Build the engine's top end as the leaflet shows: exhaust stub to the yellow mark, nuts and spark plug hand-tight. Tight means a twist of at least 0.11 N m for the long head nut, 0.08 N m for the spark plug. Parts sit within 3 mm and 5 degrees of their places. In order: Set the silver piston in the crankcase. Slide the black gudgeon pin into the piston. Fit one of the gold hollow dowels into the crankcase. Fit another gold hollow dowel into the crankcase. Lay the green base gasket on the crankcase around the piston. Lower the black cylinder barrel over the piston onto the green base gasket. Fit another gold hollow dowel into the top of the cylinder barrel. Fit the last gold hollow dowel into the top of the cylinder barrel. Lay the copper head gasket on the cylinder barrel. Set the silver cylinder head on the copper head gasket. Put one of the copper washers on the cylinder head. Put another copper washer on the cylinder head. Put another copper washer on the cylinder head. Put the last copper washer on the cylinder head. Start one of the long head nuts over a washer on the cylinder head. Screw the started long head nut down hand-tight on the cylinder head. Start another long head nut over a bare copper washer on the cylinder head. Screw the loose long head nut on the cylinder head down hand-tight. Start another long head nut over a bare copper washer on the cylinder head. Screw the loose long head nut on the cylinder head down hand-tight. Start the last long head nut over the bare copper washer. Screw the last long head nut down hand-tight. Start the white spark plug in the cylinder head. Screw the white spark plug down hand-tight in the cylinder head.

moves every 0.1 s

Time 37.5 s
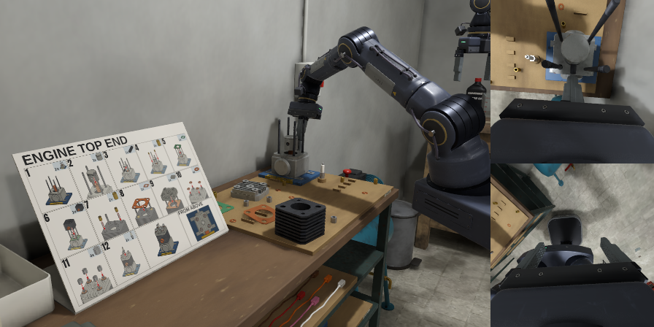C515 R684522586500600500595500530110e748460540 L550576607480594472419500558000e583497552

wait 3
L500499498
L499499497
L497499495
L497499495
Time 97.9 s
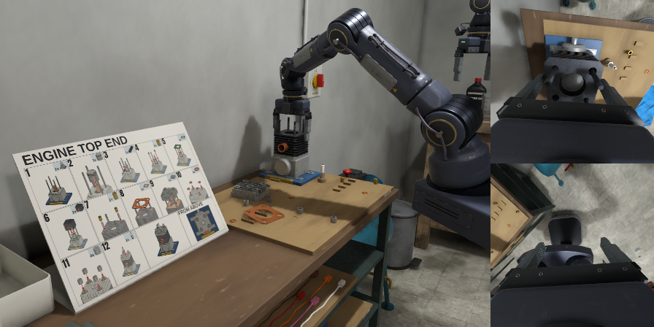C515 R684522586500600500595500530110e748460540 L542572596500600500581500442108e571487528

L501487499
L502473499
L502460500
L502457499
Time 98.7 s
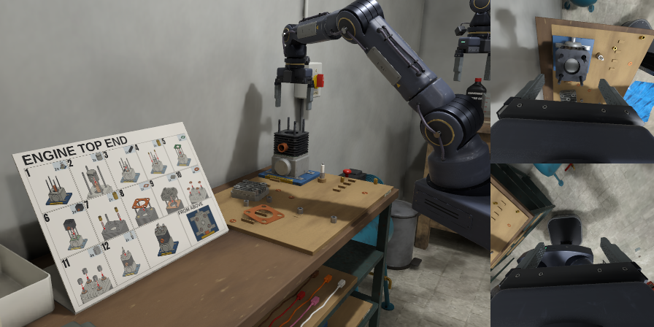C515 R684522586500600500595500530110e748460540 L543544596499600500581501442108e577480525

L522471491500491500500
L534488486500484500500
L537508484500479500460
L532523486500477500460
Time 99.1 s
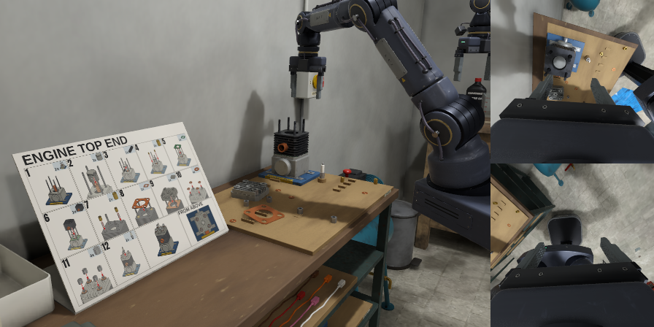C515 R684522586500600500595500530110e748460540 L554538591499600500591501459069e583473518

L530534488500476499460
L530540488500476499460
L531543487501476500473
L532545487501475500500
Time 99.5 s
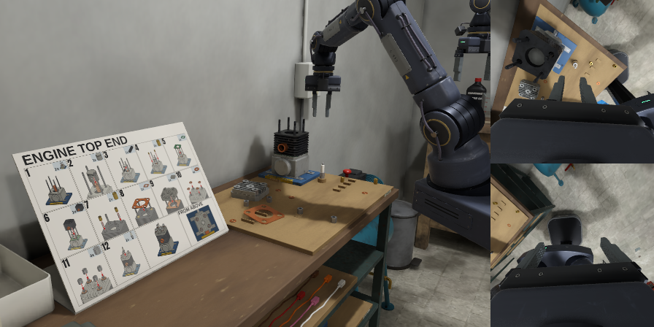C515 R684522586500600500595500530110e748460540 L567554587499600500600501492024e586470515

L531545487500475500500
L531546487500475500500
L527544489500475500500
L523543490501477500500
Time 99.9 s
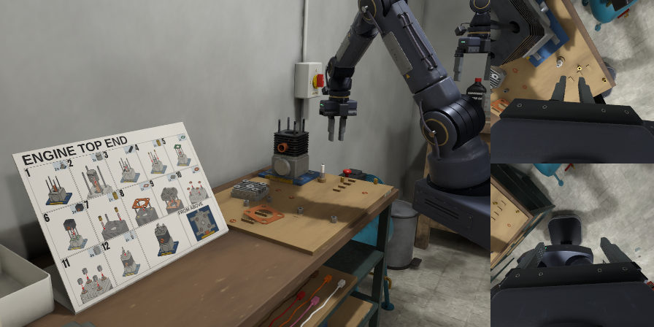C515 R684522586500600500595500530110e748460540 L579573582499600500596501527024e587470519

L517544492501485500500
L513543494500493500500e493513522
L508536497
L504527498
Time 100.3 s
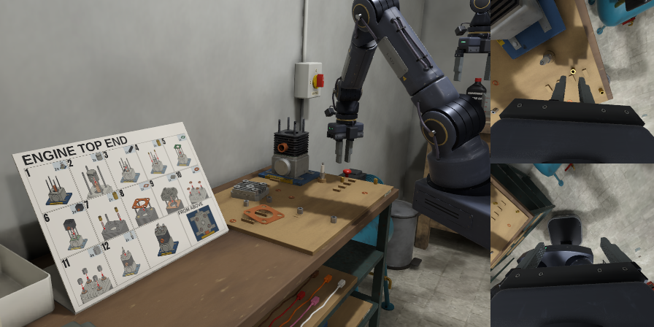C515 R684522586500600500595500530110e748460540 L584591580499600500591501540024e585475527

L502515498
hold
hold
hold
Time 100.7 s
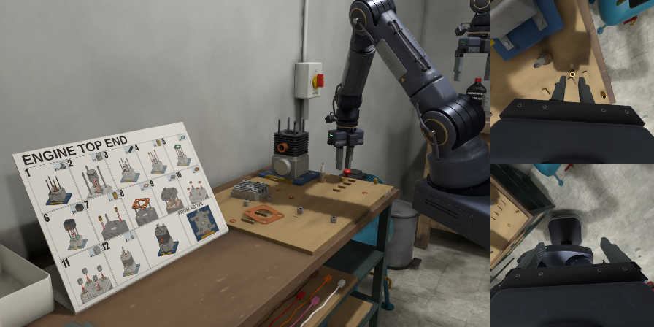C515 R684522586500600500595500530110e748460540 L585595580499600500592501540024e585476530

L500499500
hold
L500504499
L501514499
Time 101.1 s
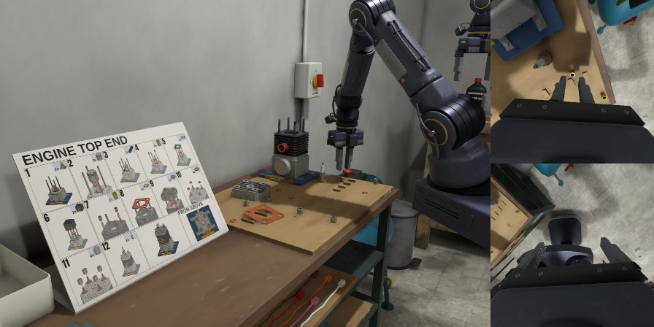C515 R684522586500600500595500530110e748460540 L585596580499600500592501540024e585476530

L501520499500499499500
L501520500
L500515499501500500500
L500507499
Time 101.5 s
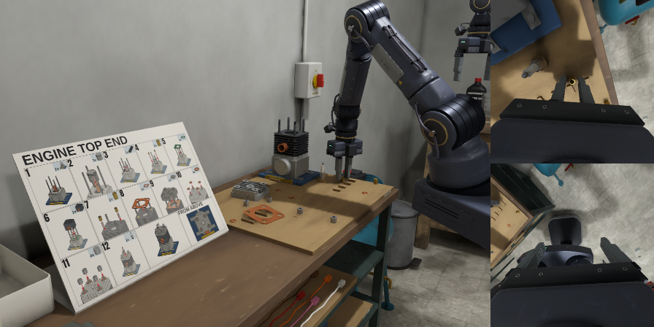C515 R684522586500600500595500530110e748460540 L585604580500600500591500541024e583481535

hold
hold
L501499499500500500476
hold
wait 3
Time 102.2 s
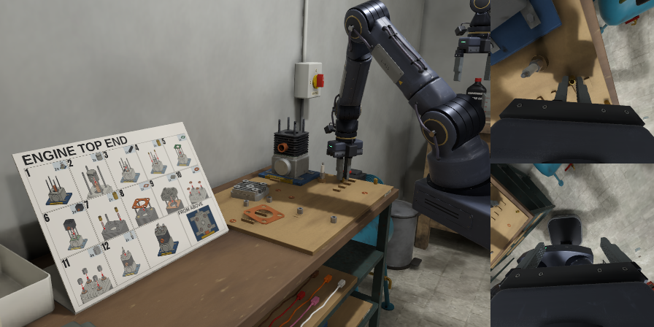C515 R684522586500600500595500530110e748460540 L585604580500600500591500541012e583481535

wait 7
L500500500
hold
hold
hold
L499488499
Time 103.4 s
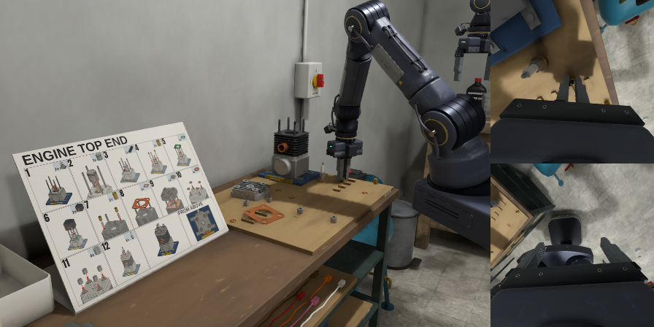C515 R684522586500600500595500530110e748460540 L585603580500600500591500541011e583481535

L497475500
L490463502
L482457505
L476455506
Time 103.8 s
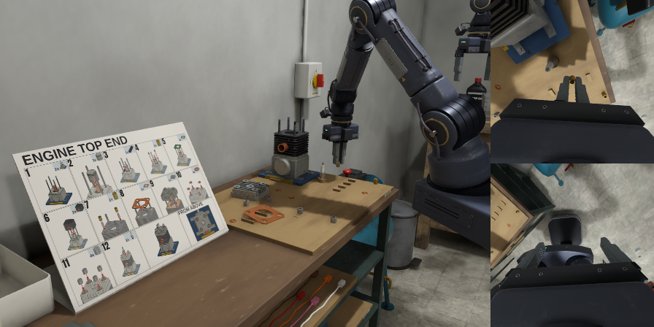C515 R684522586500600500595500530110e748460540 L579588582500600500591500541011e584475527

L474454507
L473454507
L474455507
L474456507
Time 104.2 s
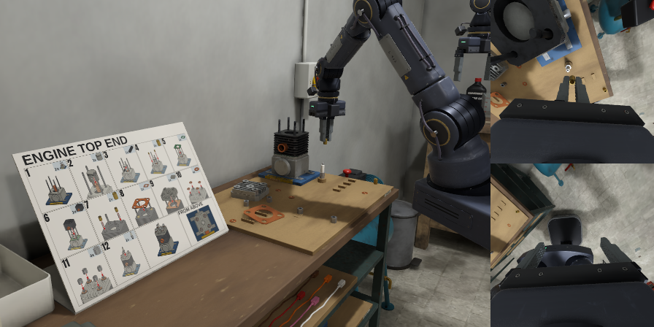C515 R684522586500600500595500530110e748460540 L568569585500600500591500541011e585472519

L473456507
L470458507
L466462509
L460469511500499501500
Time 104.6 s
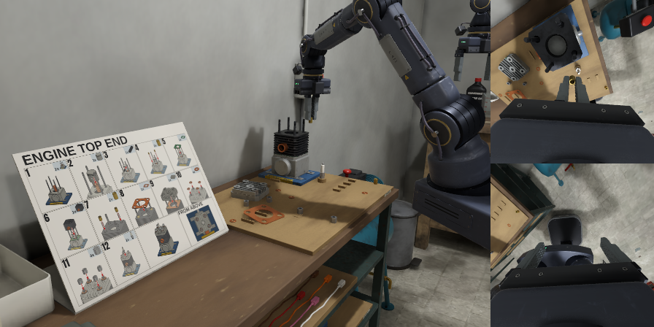C515 R684522586500600500595500530110e748460540 L555553588500600500591500541011e584472518

L456478512
L453489512
L453496512500500500500
L464502510
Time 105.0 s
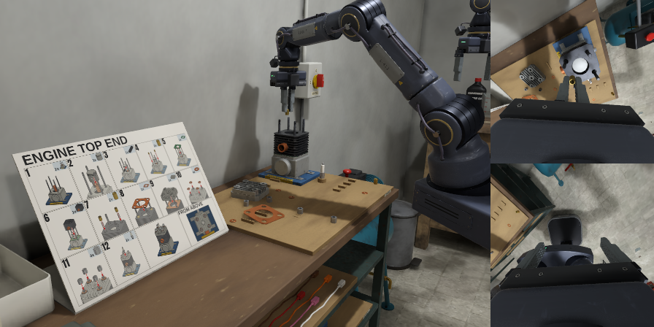C515 R684522586500600500595500530110e748460540 L536549593500600500591500541011e578479526

L478504506
L490503502
hold
hold
hold
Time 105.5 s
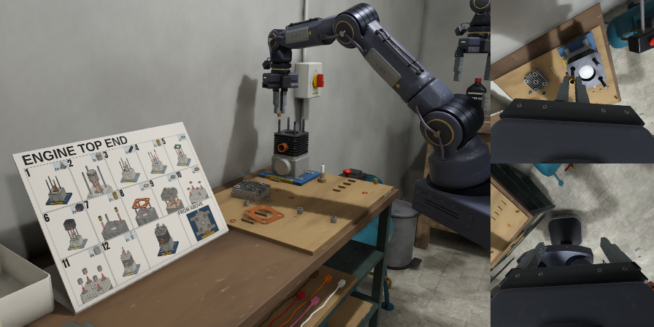C515 R684522586500600500595500530110e748460540 L531550594500600500591500541011e575484529

hold
hold
L502498500
hold
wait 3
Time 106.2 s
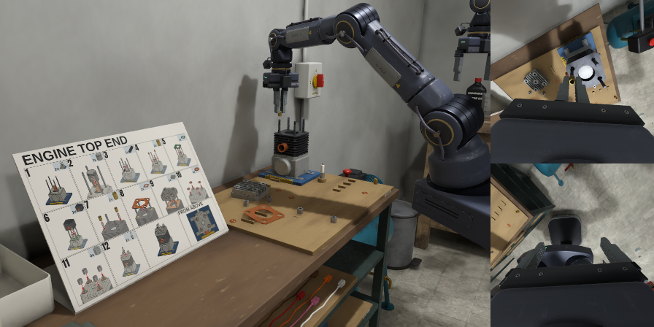C515 R684522586500600500595500530110e748460540 L532550595500600500591500541011e575483529

L501501498
L501503498
L500504498
L501505499
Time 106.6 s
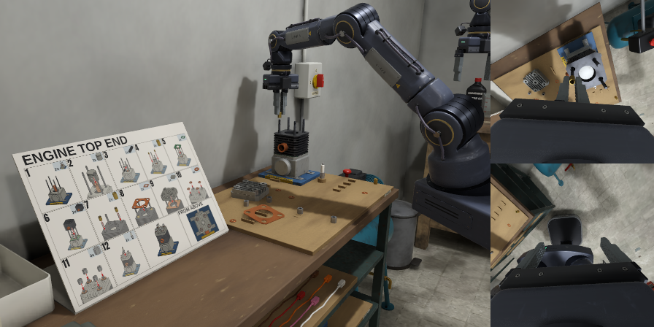C515 R684522586500600500595500530110e748460540 L532552594500600500591500541011e575483529

L501505499
L501505499
L501504499
L501504499
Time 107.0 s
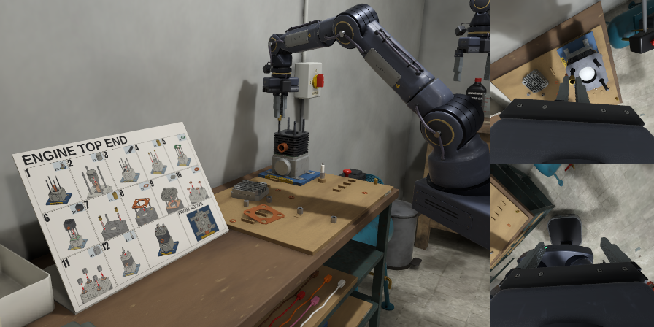C515 R684522586500600500595500530110e748460540 L532554594500600500591500541011e575484529

L501502499
L501501499
hold
hold
L501508499
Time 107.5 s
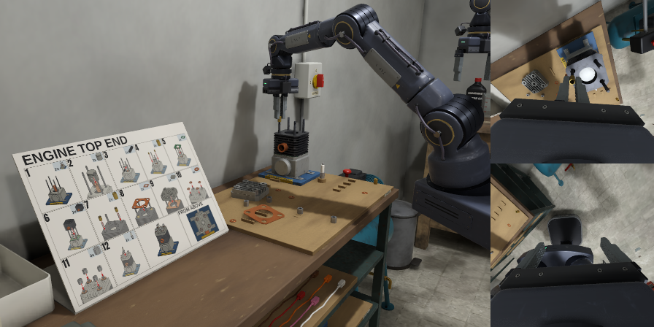C515 R684522586500600500595500530110e748460540 L532555594500600500591500541011e575484529

L501518499
L501521499
L501517500
L501510500
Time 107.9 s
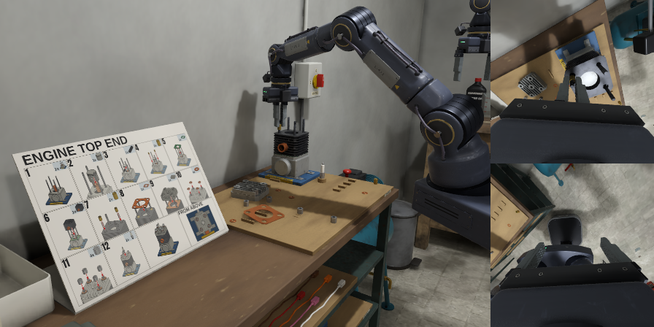C515 R684522586500600500595500530110e748460540 L532562594500600500591500541011e574486530

hold
hold
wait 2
L501500499
L501501500
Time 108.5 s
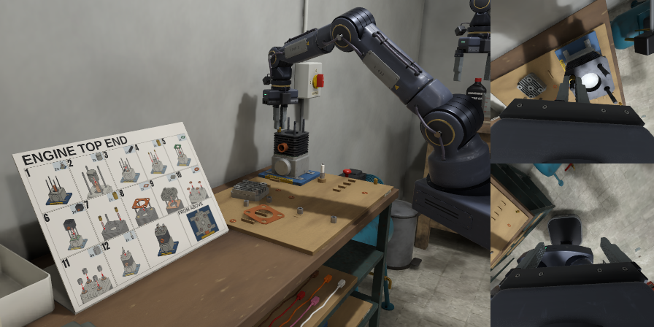C515 R684522586500600500595500530110e748460540 L532564594500600500591500541011e574486530

L501503500
L502504500
L502506500
L501507500
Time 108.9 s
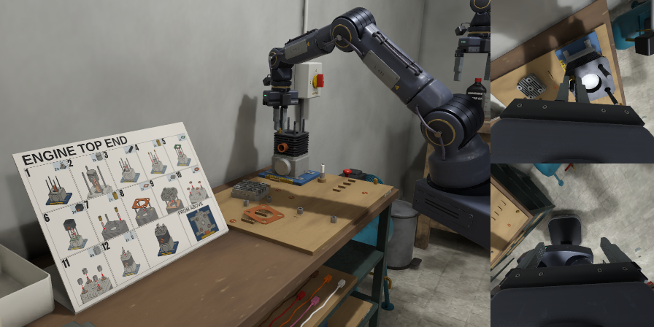C515 R684522586500600500595500530110e748460540 L532565594499600500591501541011e573486531

L501499500500500500500
hold
hold
hold
hold
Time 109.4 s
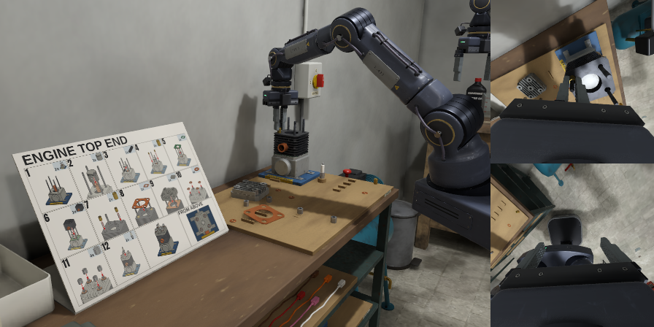C515 R684522586500600500595500530110e748460540 L532564594499600500591501541011e574486531

hold
L502499500502500497500
L502499500503500494500
L502499500503500495500
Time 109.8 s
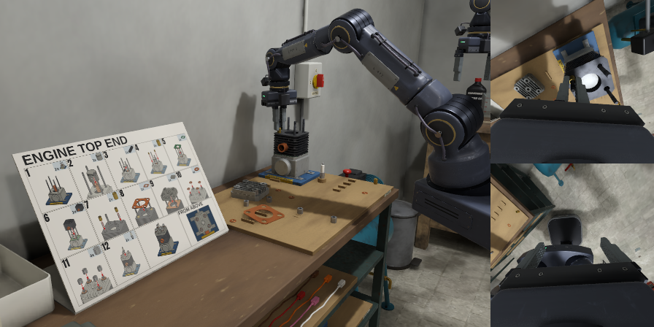C515 R684522586500600500595500530110e748460540 L532564594504600502591495541011e572487530

L502500500
L502500501502500502500
L502500501504500505500
L501500501502500507500
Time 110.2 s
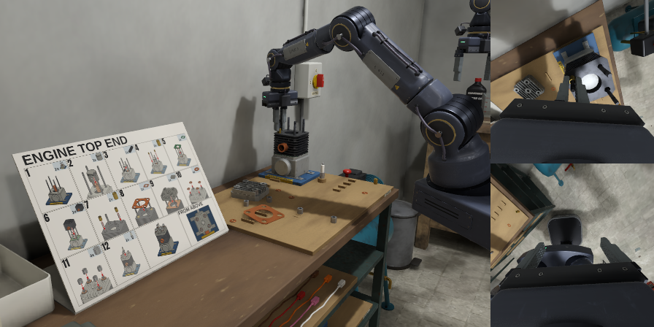C515 R684522586500600500595500530110e748460540 L532565594500600505591498541011e573485529

L501499500499500507500
L500499500495500505500
L500499500494500502500
L501499499494500498500
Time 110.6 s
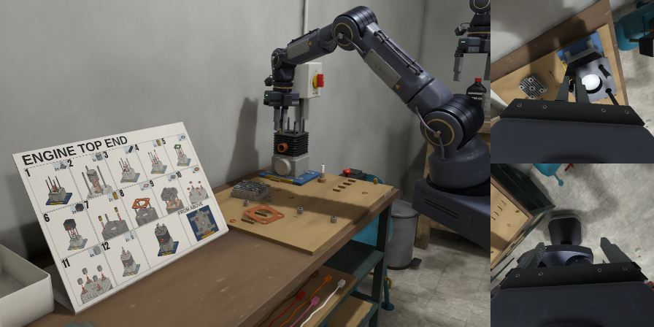C515 R684522586500600500595500530110e748460540 L532565594496600498591505541011e575485531

L501499499495500496500
L502499499498500494500
L502499500502500494500
L502499500504500498500
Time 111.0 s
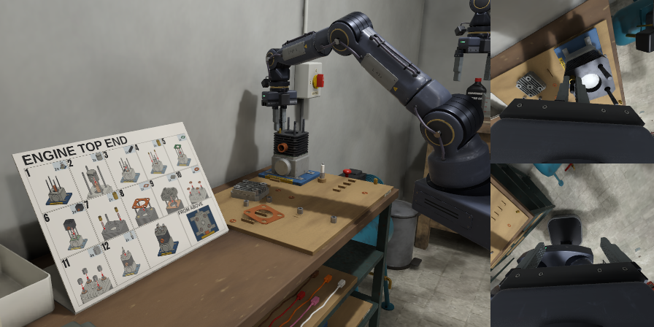C515 R684522586500600500595500530110e748460540 L532565594503600497591498541011e573488533

L501499500504500503500
L501499500
hold
L501499500501500500500
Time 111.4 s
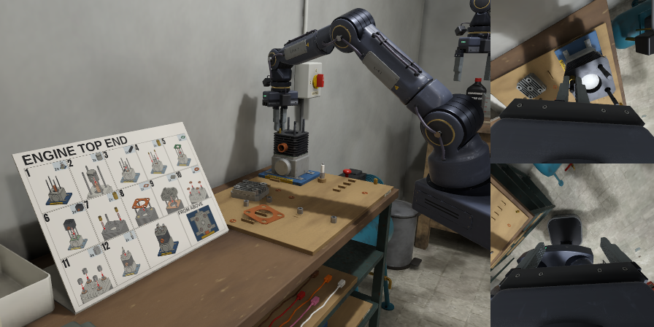C515 R684522586500600500595500530110e748460540 L532565594500600500591500541011e573486531

hold
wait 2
L501500500
L501501500
L501503500
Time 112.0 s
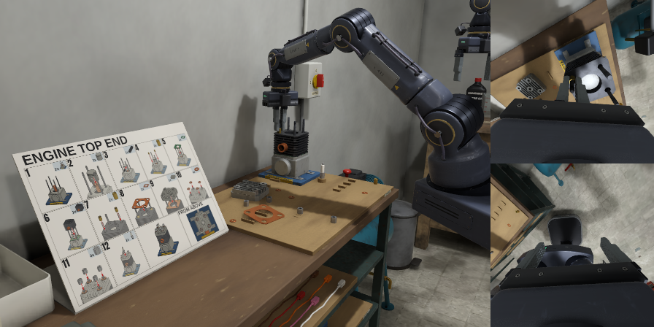C515 R684522586500600500595500530110e748460540 L532565594500600500591500541011e573486531

L501504500
L501505500
L501504500
L501504500
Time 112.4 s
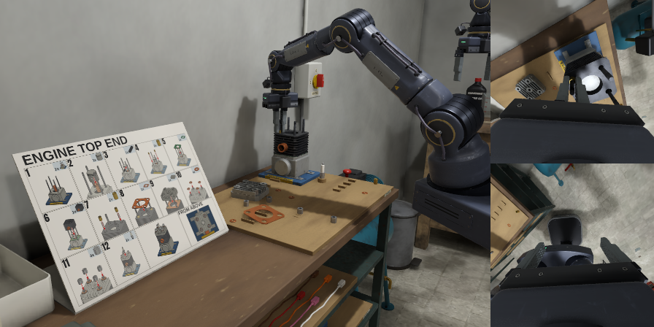C515 R684522586500600500595500530110e748460540 L532566594500600501591500541011e573487531

hold
hold
L501501500500500500510
L501500500500500500509
L501499500
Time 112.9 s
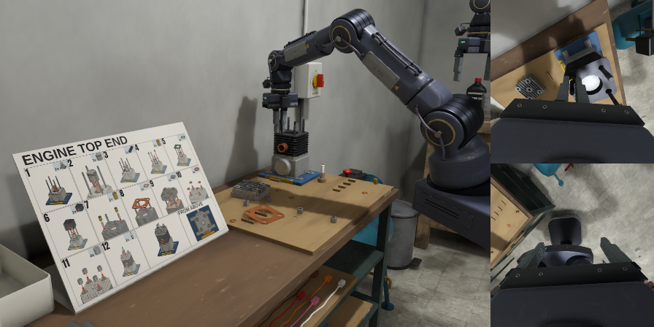C515 R684522586500600500595500530110e748460540 L532567595500600500591500541018e573487531

hold
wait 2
L501499498
hold
L501499499
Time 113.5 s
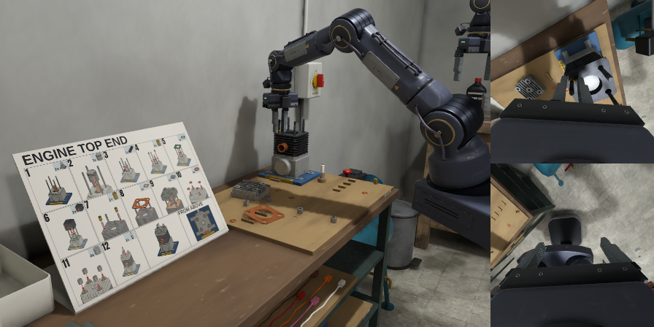C515 R684522586500600500595500530110e748460540 L532567594500600501591500541020e573486531

hold
hold
L501486499
L502472499
L506460498
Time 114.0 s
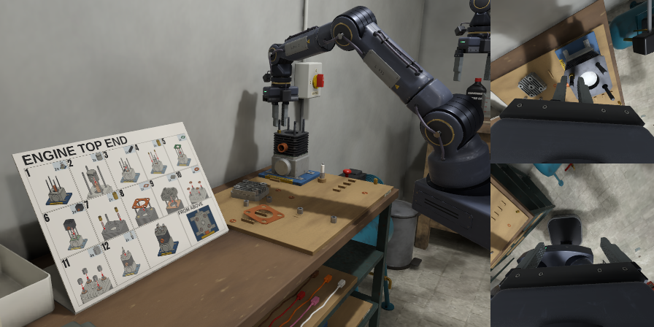C515 R684522586500600500595500530110e748460540 L532559594500600501591500541020e574485530

L512458496500500500504
L525463493500503500500
L538474490500507500500
L548490488500509500500
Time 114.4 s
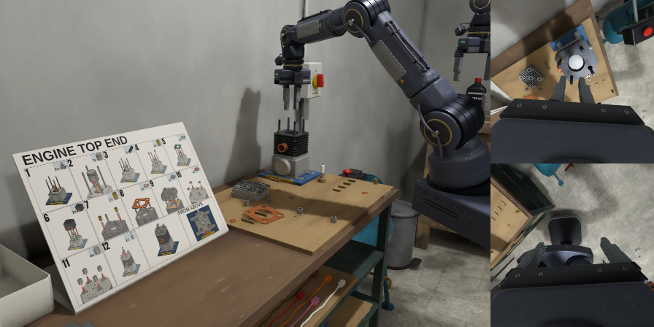C515 R684522586500600500595500530110e748460540 L544546592500600501594500535024e580477524

L551506486499509500500
L550520487499509500500
L549526488500510500500
L548531488500509500500
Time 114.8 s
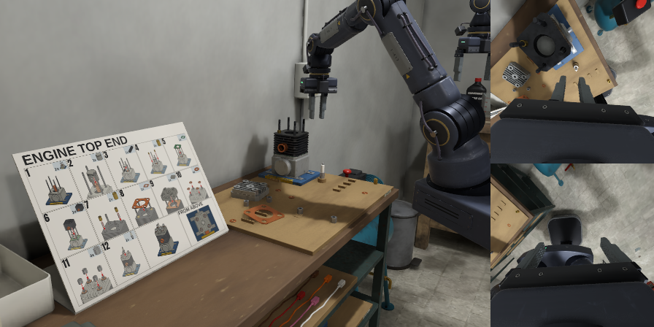C515 R684522586500600500595500530110e748460540 L564555587499600500597501522024e586470517

L545532488500509500500
L544532488500509499500
L545533488500509499500
L545533488500509500500
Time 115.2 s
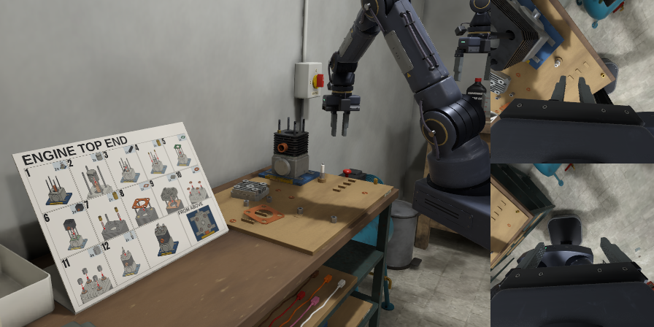C515 R684522586500600500595500530110e748460540 L582569583500600500599500510024e588468516

L545534488500509500500
L545533488500509500500
L544533488500509500500
L543534488500510500500
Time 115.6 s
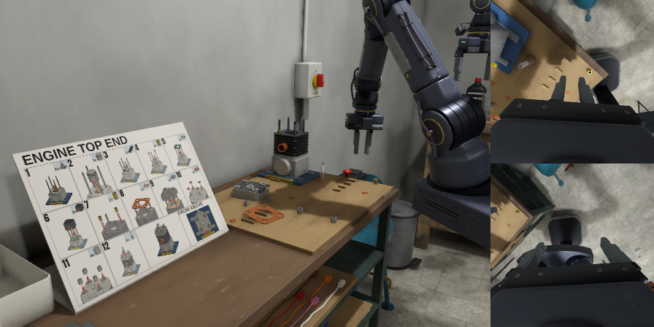C515 R684522586500600500595500530110e748460540 L601583578499600500600501497024e590469522

L539534490500509499500
L529529492500506499500e503510525
L518523495e502510521
L508513497
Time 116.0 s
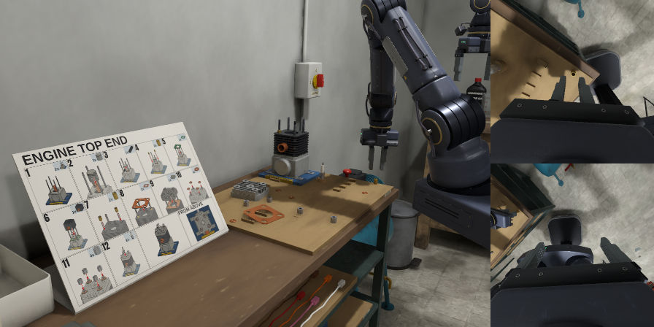C515 R684522586500600500595500530110e748460540 L611595576500600500599500490024e592473532

hold
hold
hold
hold
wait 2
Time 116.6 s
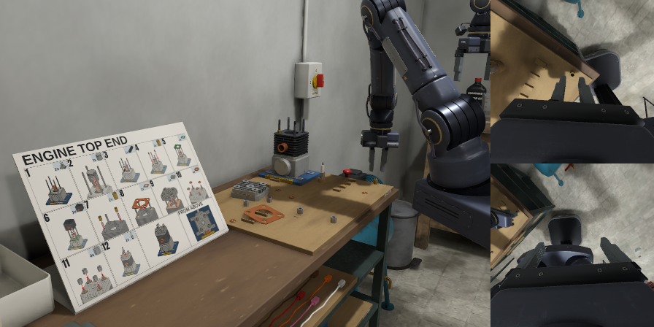C515 R685522586500600500595500530110e748460540 L611595576500600500599500490024e592473533

L499500499
hold
hold
hold
L501508500
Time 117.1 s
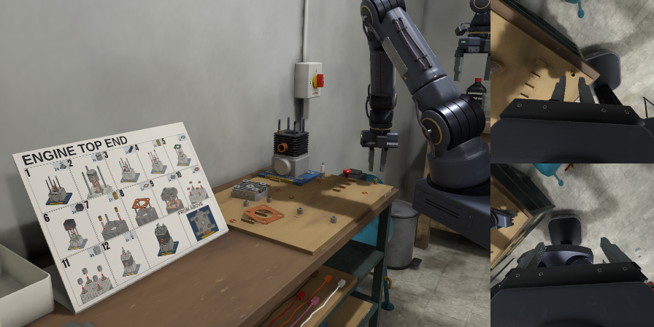C515 R684522586500600500595500530110e748460540 L611595576500600500599500490024e592474533

L502517500
L501521500
L501518499
L501510499
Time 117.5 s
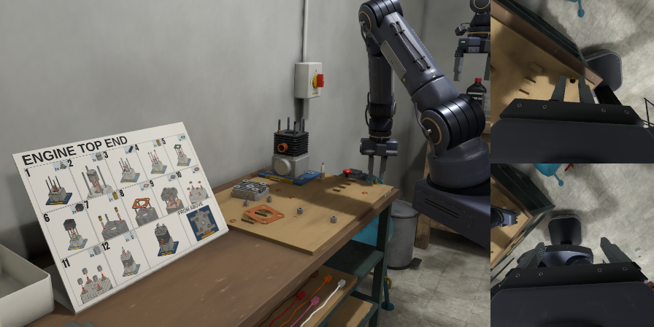C515 R684522586500600500595500530110e748460540 L611603576500600500599500490024e593477539

hold
hold
L500499499500500500476
hold
hold
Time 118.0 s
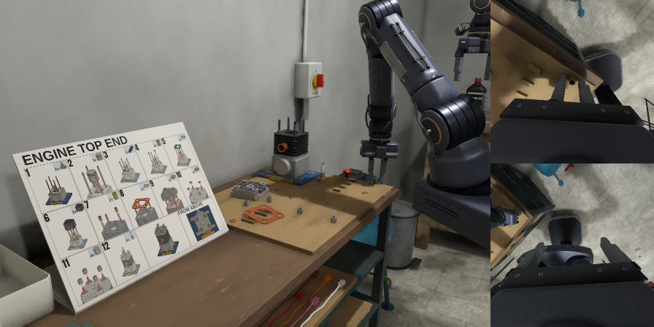C515 R685522586500600500595500530110e748460540 L611604576500600500599500490023e593478540

hold
hold
hold
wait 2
L498486500
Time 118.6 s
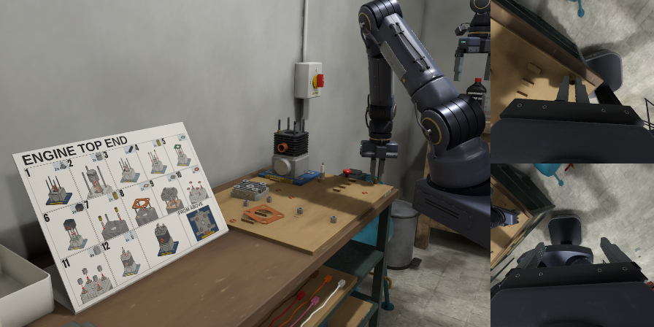C515 R685522586500600500595500530110e748460540 L611603576500600500599500490011e593478540

L496472501500498500500
L488462504500489500500
L480460506500479500500
L475458509500474500500
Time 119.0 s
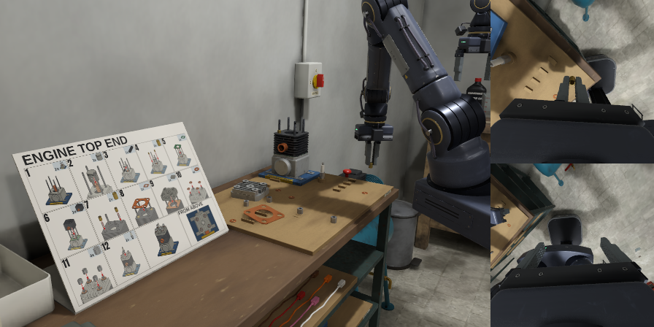C515 R685522586500600500595500530110e748460540 L605588578500600500600500509011e592472529

L473458510500474500500
L473459510500474501500
L472459510500474501500
L473459509500474500500
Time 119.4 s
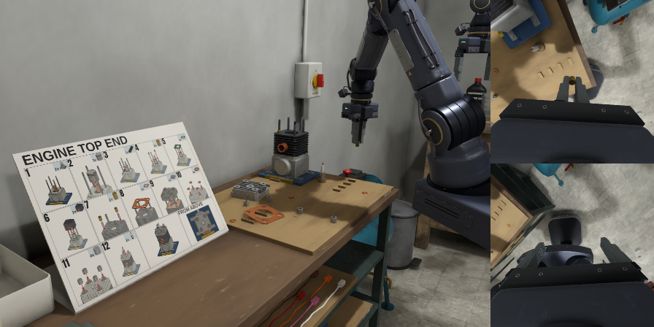C515 R684522586500600500595500530110e748460540 L594571583500600500589500545011e593467520

L473459510500474500500
L473462510500474500500
L471464511500474501500
L468469511500474500500
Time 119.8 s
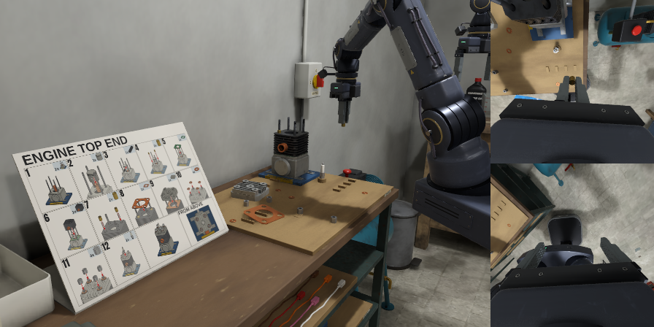C515 R684522586500600500595500530110e748460540 L582555587500600500566500575011e593466516

L465474512500474500500
L461482514500474500500
L457488516500473501500
L455495517500474501500
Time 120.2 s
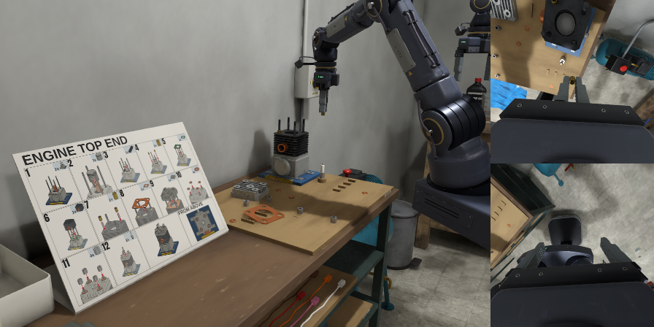C515 R684522586500600500595500530110e748460540 L565549593500600499534500594011e591468521

L457498516501476501500
L465502512501481500500
L477504508501487500500
L490504503500494501500
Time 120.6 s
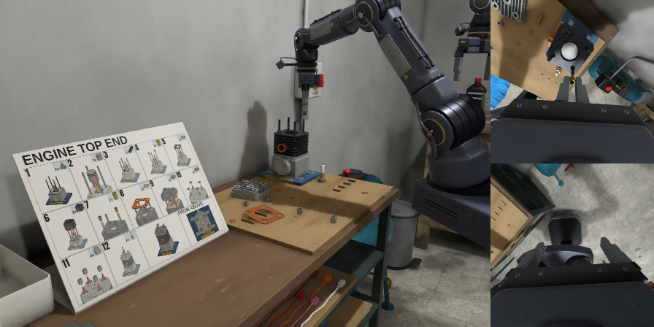C515 R684522586500600500595500530110e748460540 L552550598500600500510500599011e588474529

L498501500500498501500
L501499499
hold
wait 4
L502499499
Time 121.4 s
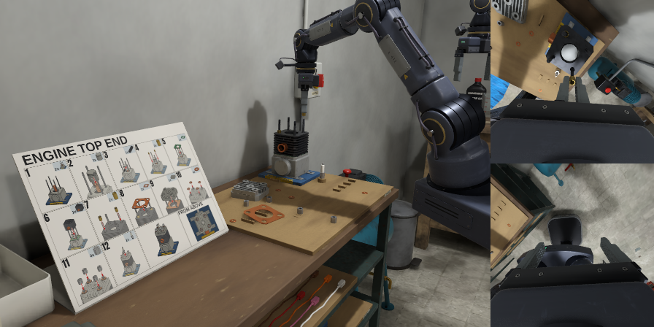C515 R684522586500600500595500530110e748460540 L552550598500600500510500600011e588474530

hold
L501499499
hold
L500500499
L501502499
